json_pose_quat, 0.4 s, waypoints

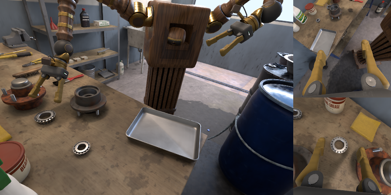R 468 -627 87, 68 -26 -68, -36 -93 0, 90. L 437 39 302, -7 -75 -66, -100 4 7, 100. Camera 987 -359 427, -81 20 -55, 17 98 10
{"right": {"position": [0.468, -0.627, 0.087], "rotation": [0.071, 0.902, -0.168, 0.392], "gripper": 0.090}, "left": {"position": [0.437, 0.039, 0.302], "rotation": [0.318, 0.642, -0.646, 0.264], "gripper": 0.100}}

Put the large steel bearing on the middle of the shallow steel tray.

{"right": {"position": [0.501, -0.634, 0.021]}, "left": {"rotation": [0.318, 0.642, -0.645, 0.265]}}
